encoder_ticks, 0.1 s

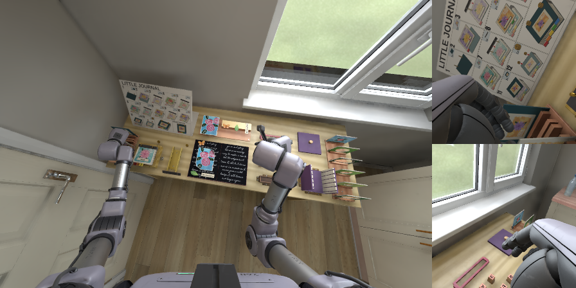R joints 4 -11 138 138 102 -118, 455 -232 1152, 42 8 -90, 18 -98 0, 96, tips 15 -12 123, 26 105 124, 5 106 125, -16 106 122, -40 102 103. L joints 9 25 74 3 -37 -19, 544 546 955, 15 55 -82, -97 22 -3, 9, tips 15 -36 123, 22 -60 125, 5 -60 125, -11 -40 65, -27 -38 59. Torso joints 715. Base. Camera 216 1 1722, 37 0 -93, 1 -100 0
2088,1928,3613,3617,3204,706,96,15,-12,123,26,105,124,5,106,125,-16,106,122,-40,102,103,2149,2332,2894,2083,1623,1830,9,15,-36,123,22,-60,125,5,-60,125,-11,-40,65,-27,-38,59,715,0,0,2048

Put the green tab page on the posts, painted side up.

2088,1928,3613,3616,3204,706,96,15,-12,123,26,105,124,5,106,125,-16,106,122,-40,102,103,2149,2330,2892,2078,1625,1830,14,15,-33,125,22,-61,126,5,-62,126,-11,-40,66,-27,-38,60,715,0,0,2048
